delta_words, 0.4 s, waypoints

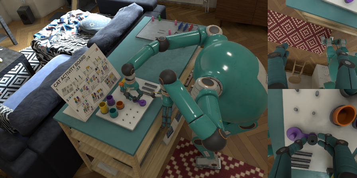R -153 1070 945, 1 100 1, -96 0 29, 29, tips 0 -23 145, 12 22 146, -12 22 147. L 41 916 693, 0 100 0, 30 0 95, 126, tips 0 75 145, 12 -74 147, -12 -74 147. Base. Camera 1923, -11 72 69, 99 14 0

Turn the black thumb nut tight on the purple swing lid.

R away 2 tipnear 1 ccw 50 close 1t500501500i500500500m500500500 L left 1 B500500500
